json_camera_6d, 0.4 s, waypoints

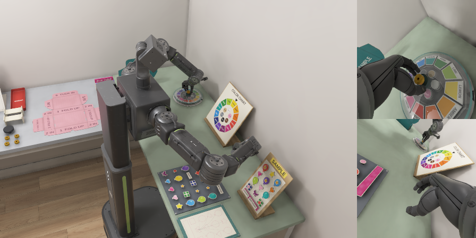R 293 192 1594, -5 77 63, -12 -63 76, 45, tips 12 11 105, 20 68 105, 5 68 105, -8 34 55, -18 33 50. L 69 -189 2146, -4 77 64, 53 56 -64, 35, tips 12 -15 105, 20 -63 105, 5 -63 105, -8 -34 55, -18 -32 50. Base. Camera 1265, 5 -77 -64
{"right": {"position": [0.293, 0.192, 1.594], "rotation": [-0.992, 0.038, -0.124, -0.120, -0.634, 0.764], "gripper": 0.045, "thumb": [0.012, 0.011, 0.105], "index": [0.020, 0.068, 0.105], "middle": [0.005, 0.068, 0.105], "ring": [-0.008, 0.034, 0.055], "little": [-0.018, 0.033, 0.050]}, "left": {"position": [0.069, -0.189, 2.146], "rotation": [0.848, -0.312, 0.428, 0.528, 0.557, -0.641], "gripper": 0.035, "thumb": [0.012, -0.015, 0.105], "index": [0.020, -0.063, 0.105], "middle": [0.005, -0.063, 0.105], "ring": [-0.008, -0.034, 0.055], "little": [-0.018, -0.032, 0.050]}, "base": [0.000, 0.000, 0.000]}

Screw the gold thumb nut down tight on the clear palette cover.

{"right": {"position": [0.293, 0.192, 1.595], "rotation": [-0.992, 0.037, -0.124, -0.119, -0.634, 0.764], "gripper": 0.044, "thumb": [0.012, 0.010, 0.105], "index": [0.020, 0.069, 0.105], "middle": [0.005, 0.068, 0.105], "ring": [-0.008, 0.035, 0.055], "little": [-0.018, 0.033, 0.050]}, "left": {"position": [0.068, -0.188, 2.147], "rotation": [0.862, -0.295, 0.413, 0.506, 0.566, -0.651], "gripper": 0.025, "thumb": [0.012, -0.020, 0.105], "index": [0.020, -0.059, 0.105], "middle": [0.005, -0.058, 0.105], "ring": [-0.008, -0.034, 0.055], "little": [-0.017, -0.032, 0.050]}, "base": [0.000, 0.000, 0.000]}
